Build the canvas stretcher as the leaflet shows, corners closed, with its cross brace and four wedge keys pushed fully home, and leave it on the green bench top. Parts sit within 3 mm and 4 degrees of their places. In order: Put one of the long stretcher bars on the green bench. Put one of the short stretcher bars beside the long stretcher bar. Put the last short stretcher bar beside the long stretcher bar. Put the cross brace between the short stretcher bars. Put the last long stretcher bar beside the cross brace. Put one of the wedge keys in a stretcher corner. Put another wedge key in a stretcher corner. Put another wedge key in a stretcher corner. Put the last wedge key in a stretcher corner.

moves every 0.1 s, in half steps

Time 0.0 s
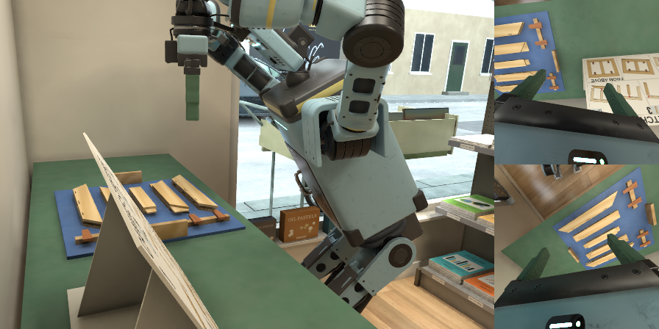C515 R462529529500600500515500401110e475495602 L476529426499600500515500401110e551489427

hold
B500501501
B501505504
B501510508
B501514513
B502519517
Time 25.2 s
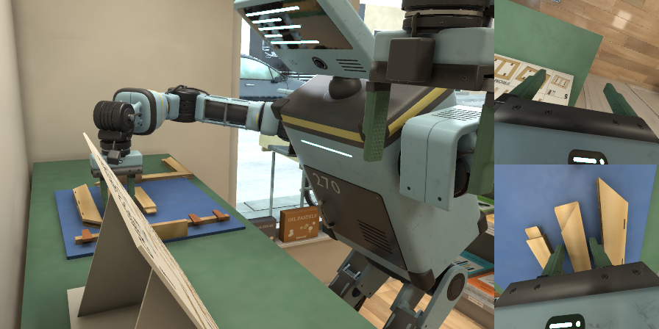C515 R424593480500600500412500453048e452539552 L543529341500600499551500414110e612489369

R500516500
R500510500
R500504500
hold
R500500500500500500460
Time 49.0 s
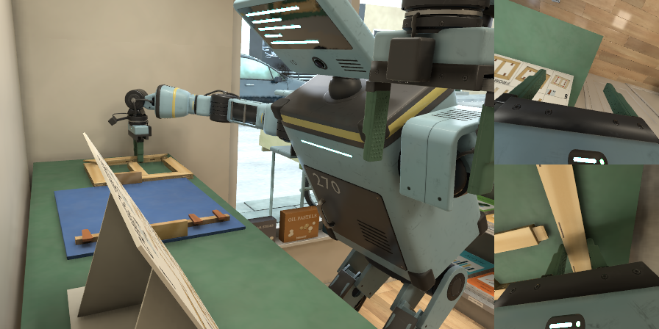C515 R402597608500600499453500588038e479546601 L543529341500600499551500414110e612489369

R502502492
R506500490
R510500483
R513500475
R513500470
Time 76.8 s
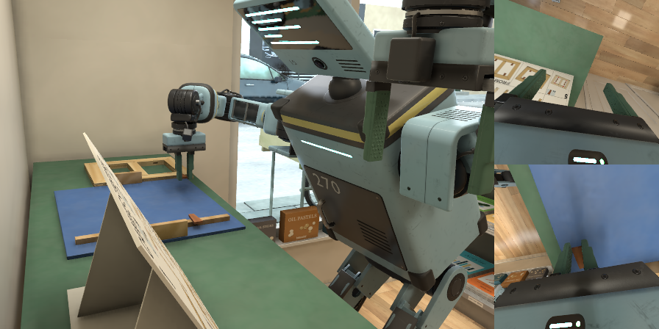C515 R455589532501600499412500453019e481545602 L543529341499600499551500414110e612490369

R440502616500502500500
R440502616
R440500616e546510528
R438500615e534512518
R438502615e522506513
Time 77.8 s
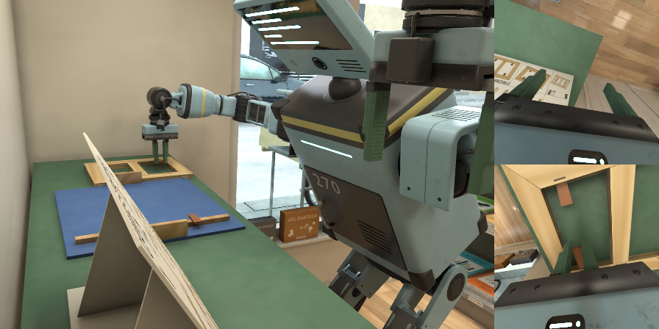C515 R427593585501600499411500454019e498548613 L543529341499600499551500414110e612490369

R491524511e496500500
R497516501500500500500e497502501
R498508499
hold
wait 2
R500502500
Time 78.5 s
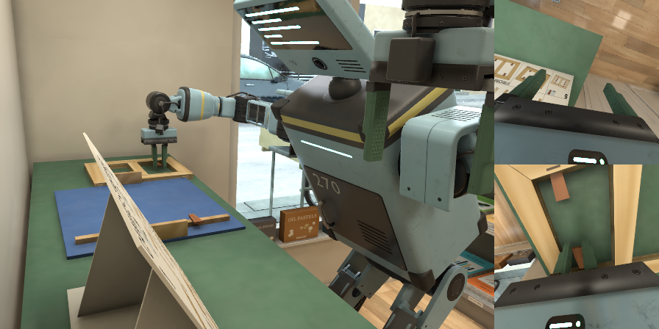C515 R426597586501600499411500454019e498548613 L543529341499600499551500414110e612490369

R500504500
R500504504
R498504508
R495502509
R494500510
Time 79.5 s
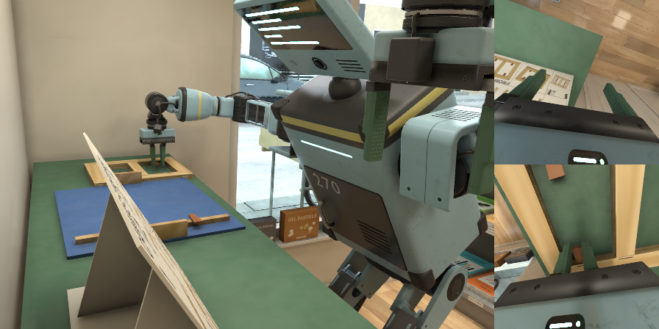C515 R423598592501600499411500454019e497548612 L543529341499600499551500414110e612490369

R497500505
hold
hold
hold
R500500500500500500510
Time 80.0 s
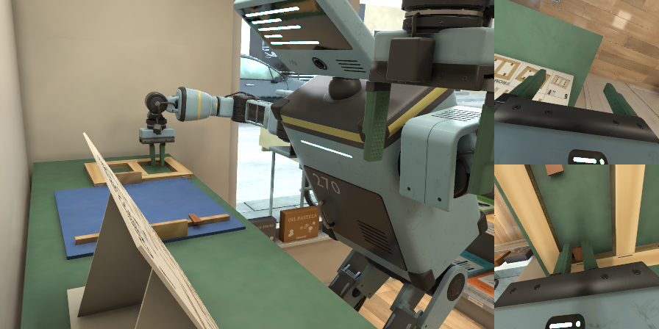C515 R423598593501600499411500454020e497548612 L543529341500600499551500414110e612490369

R500500500500500500509
hold
hold
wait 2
R501492498
R502484492
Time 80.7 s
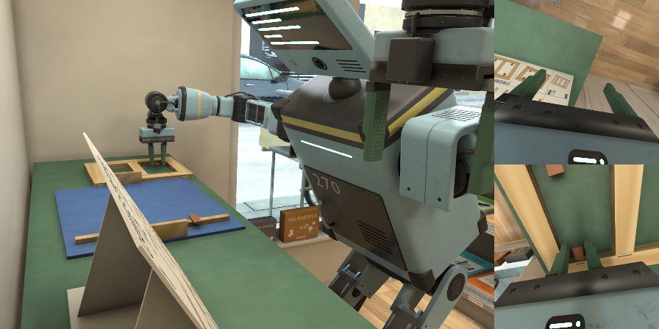C515 R423596592501600499411500454028e497547612 L543529341500600499551500414110e612490369

R508478475
R519478453
R528480426
R536486405
R540492394
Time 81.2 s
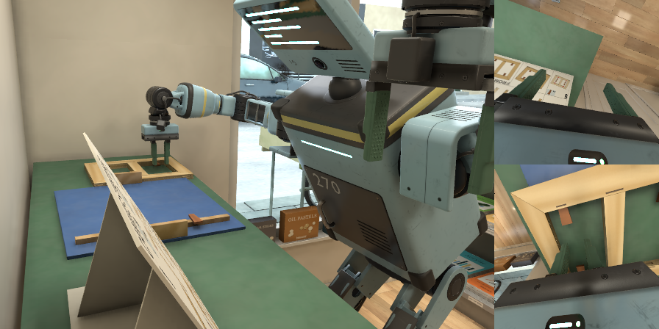C515 R430591574501600499411500454028e497547612 L543529341500600499551500414110e612490369

R543496386
R544496384500500500500
R544496384
R544498384
R544498384
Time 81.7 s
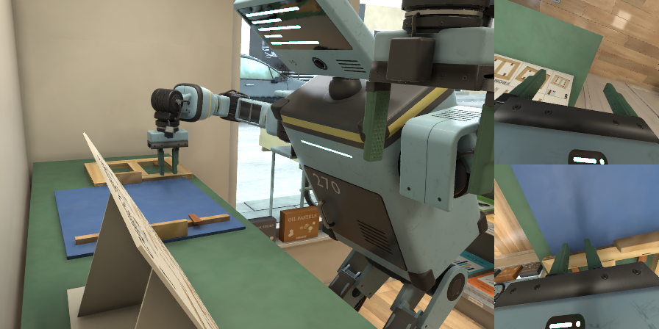C515 R443591543500600500411500454028e488546607 L543529341500600499551500414110e612490369

R544496384e435492452
R544496384e430486442 Le500494500
R544498384e426484433
R544496384500500500500e425486423
R544496384e426482409
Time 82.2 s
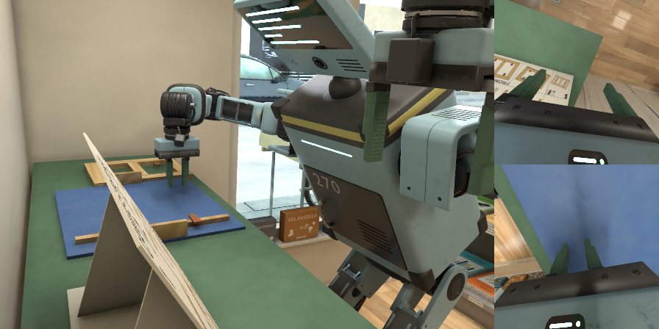C515 R455589511500600500411500454028e469543590 L543529341500600499551500414110e612489369

R544496384
R543496386
R544498384
R544496384e457482377
R542496387500498500500e468484378
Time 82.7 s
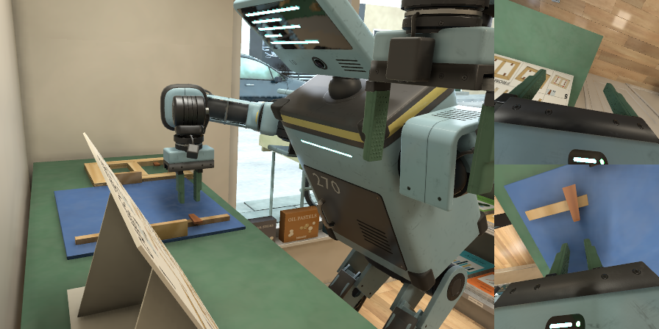C515 R467589483500600500411501454028e453538558 L543528341500600499551499414110e612489370

R538496397e480484390
R533498413e490492403
R524498437e496494432
R515500463
R506498482
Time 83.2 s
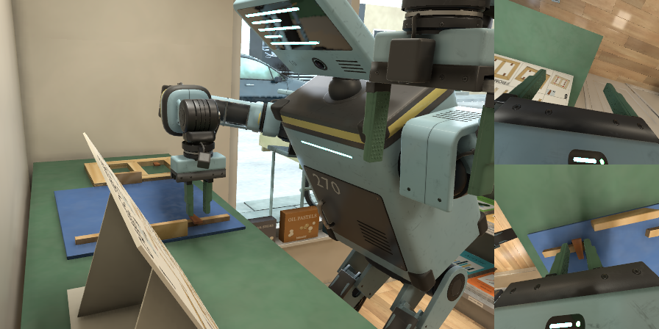C515 R475588462500600501412501453028e450536535 L543529341500600499551500414110e612489370

hold
hold
R499506502
R501512503
R501522503499500502500
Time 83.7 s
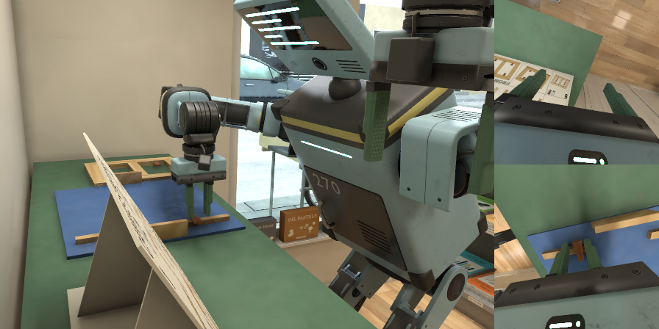C515 R475590462500600500412500453028e450537535 L543529341499600499551500414110e612489370

R500528500
R500522500
R500514500
hold
hold
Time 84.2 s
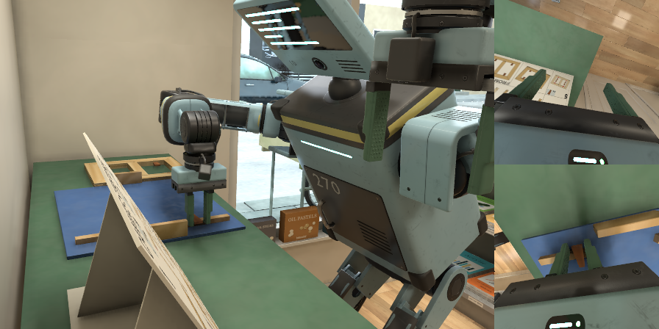C515 R475594462500600500412500453028e450539535 L543529341500600499551500414110e612489370

R500500500500500500472
hold
hold
hold
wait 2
R499492502500500500509
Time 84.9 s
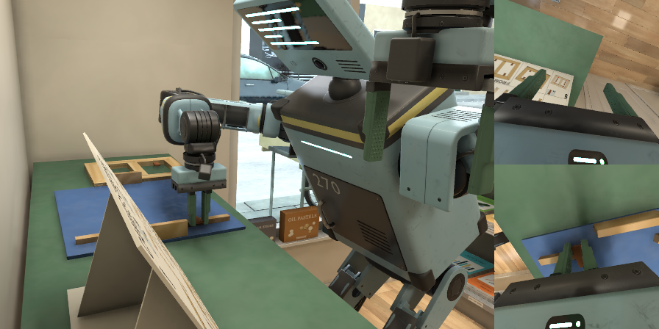C515 R475594462500600500412500453019e450539535 L543529341500600499551500414110e612489370

R494484506
R482478522
R469476540500500500509
R450480564
R437484581
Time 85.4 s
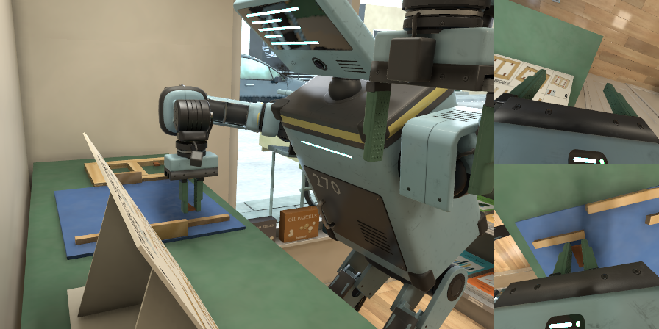C515 R468589470500600500412499453019e451538546 L543529341499600499551500414110e612489370

R428490592e520502603
R424494596e527502603
R423494598500502500500e533506597
R425494598e535510586
R423494598e536510575
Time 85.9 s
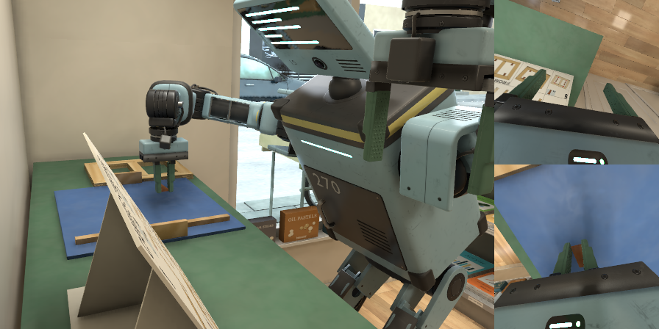C515 R449587493500600499411500453019e458540573 L543529341499600499551500414110e612489370

R424494596e535508565
R423494598e536506557
R425496598
R425496598
R423496598
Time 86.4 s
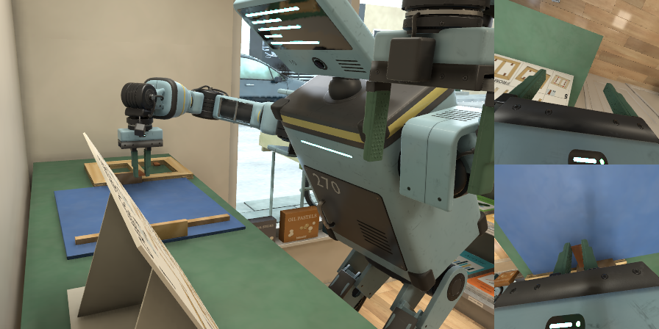C515 R428585520500600499411500454019e467542588 L543529341499600499551500414110e612489370

R424494596
R423494598
R424494596
R424496596500502500500e497494498
R425498595e490492489
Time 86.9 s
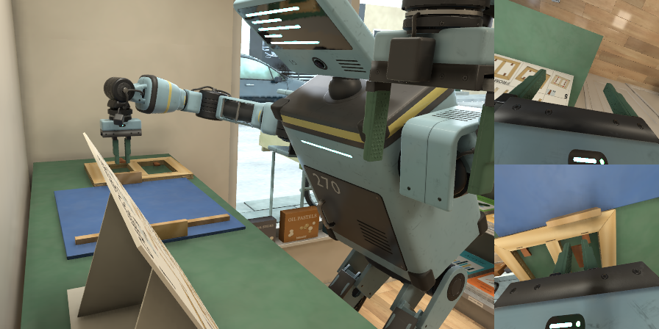C515 R405584549501600499411500454019e469542590 L543528341499600499551500414110e612489370

R429498588e485494479
R440508573e481498477
R454518554e485500479
R472532532501500503500
R485540514
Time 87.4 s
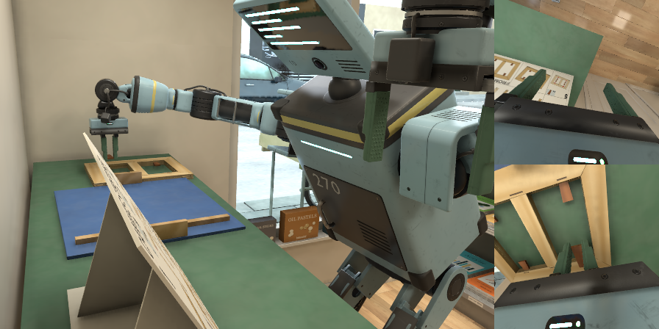C515 R390587567501600498411500454019e465542585 L543529341500600499551500414110e612489370

R493542503
R498538499
R501528498
R501518498
hold
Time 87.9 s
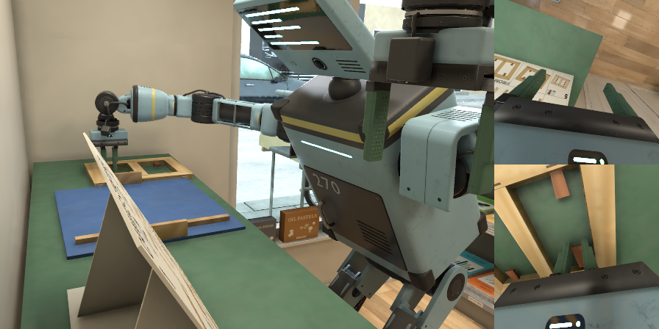C515 R390596568500600499411499454019e465545585 L543529341499600499551500414110e612489370

hold
R498500499
hold
hold
R500502500
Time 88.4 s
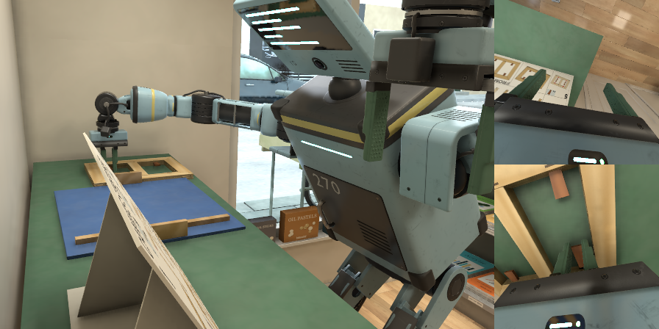C515 R389597568500600498411499454019e465545585 L543529341500600499551500414110e612489370

R499504502
R497506505500502500500
R496504507
R495502509
R495500513
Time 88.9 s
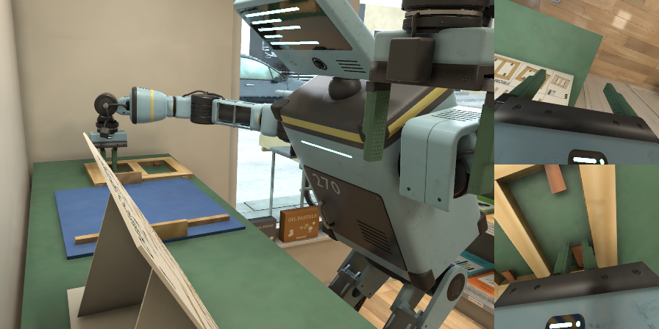C515 R388598570500600498411499455019e465545585 L543529341500600499551500414110e612489370

R492500516
R490500520
R491500518
R494500515
R494500510
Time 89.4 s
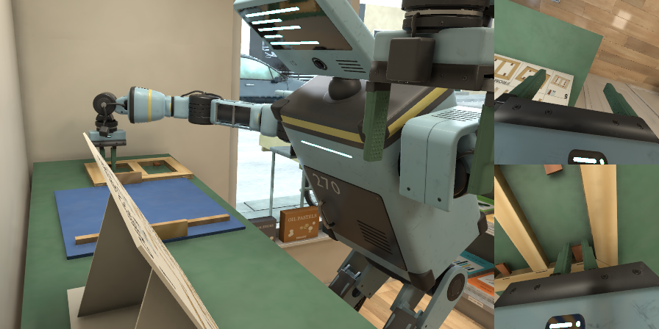C515 R386598574500600498411499455019e463545583 L543529341500600499551500414110e612489370

hold
R499500502
hold
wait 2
R500500500500500500510
R500500500500500500509
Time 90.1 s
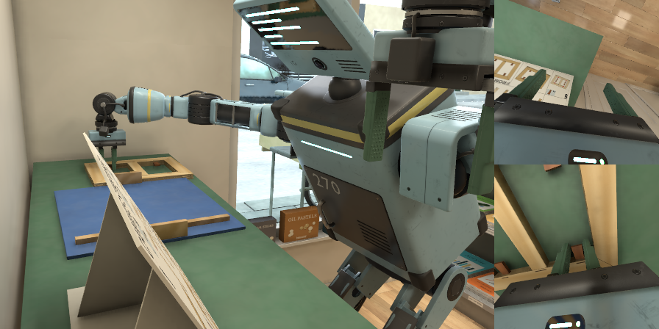C515 R386598575500600498411499455030e463545582 L543529341500600499551500414110e612489370

hold
hold
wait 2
R500490500
R500476500
R503456502
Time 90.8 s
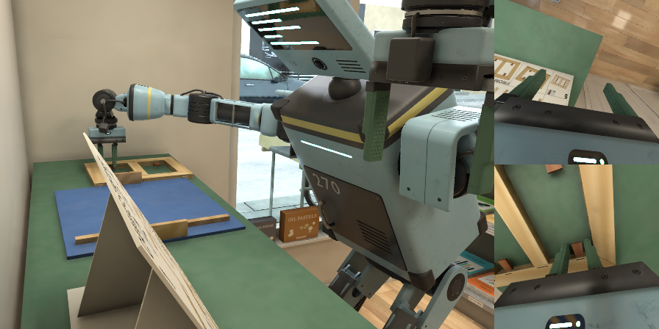C515 R386595575500600498411499455028e463544582 L543529341500600499551500414110e612489370

R511440504501500498531
R524420510
R537408515500500500500
R547410523
R547424523
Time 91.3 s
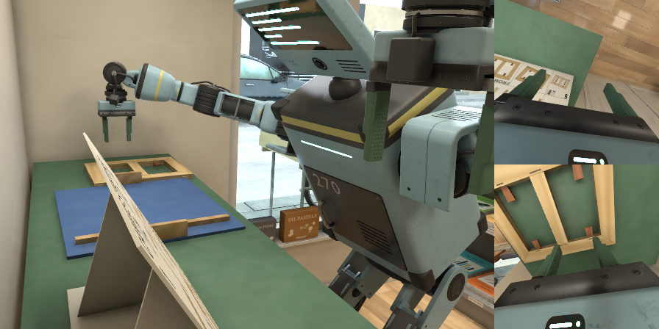C515 R394574578500600499411499455059e468539588 L543529341499600499551500414110e612489370

R536446517
R523466512
R510484506
hold
hold
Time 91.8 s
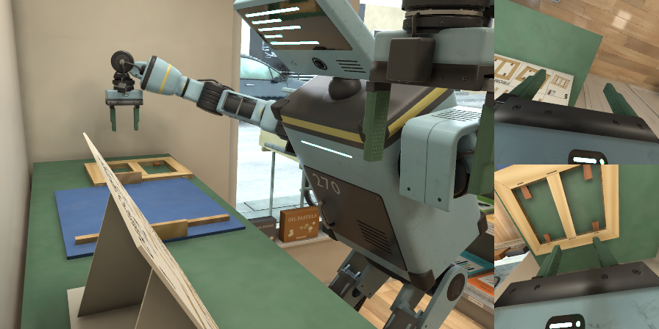C515 R399565581500600499411499455059e471538592 L543529341500600499551500414110e612489370

hold
hold
hold
hold
hold
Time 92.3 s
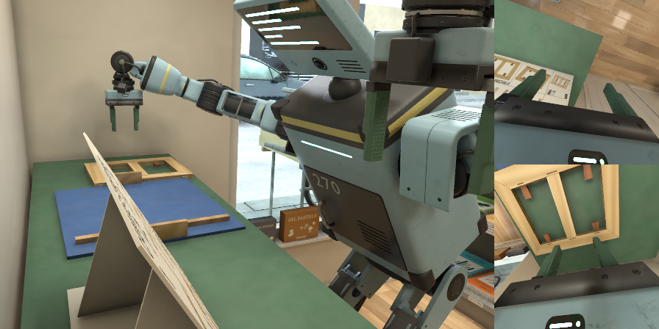C515 R399565581500600499411500455059e471538592 L543529341500600499551500414110e612489370

hold
hold
hold
hold
hold
hold
hold
hold
hold
hold
hold
R502500501
done
